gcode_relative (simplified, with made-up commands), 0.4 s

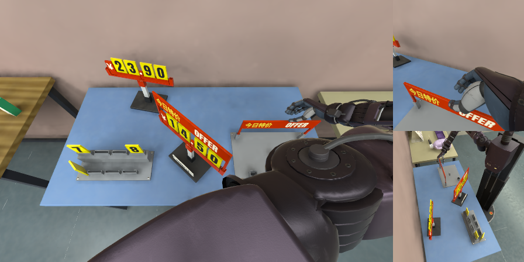R 235 -509 190, 29 50 -82, 87 -50 0, 24, tips 13 21 104, 17 58 105, 4 58 105, -10 58 102, -23 60 92. Base. Camera 106 -36 700, 42 -24 -87, -50 -87 0

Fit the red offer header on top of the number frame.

G91 G1 X5.5 Y7.8 Z-19.3 A0.0 B0.0 C0.0 S24.2
